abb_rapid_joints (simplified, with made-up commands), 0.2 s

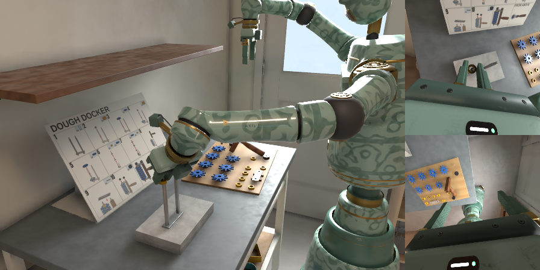R joints 134 23 -107 80 -95 116 -165, 495 -120 361, 0 0 -100, 0 -100 0, 110. L joints 90 79 -86 59 144 -75 142, 525 600 176, 55 -32 -77, -51 -86 0, 20. Torso joints 340. Base. Camera 179 1216 552, 34 -87 -36, -93 -36 -1
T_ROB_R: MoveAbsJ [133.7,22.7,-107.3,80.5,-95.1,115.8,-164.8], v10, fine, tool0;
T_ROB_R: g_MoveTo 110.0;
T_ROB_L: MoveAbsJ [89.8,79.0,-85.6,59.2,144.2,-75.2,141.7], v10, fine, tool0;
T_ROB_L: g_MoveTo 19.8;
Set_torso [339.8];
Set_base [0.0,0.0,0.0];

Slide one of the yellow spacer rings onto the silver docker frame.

T_ROB_L: MoveAbsJ [89.7,80.3,-85.6,61.6,143.7,-74.4,142.5], v50, fine, tool0;
T_ROB_L: g_MoveTo 10.0;
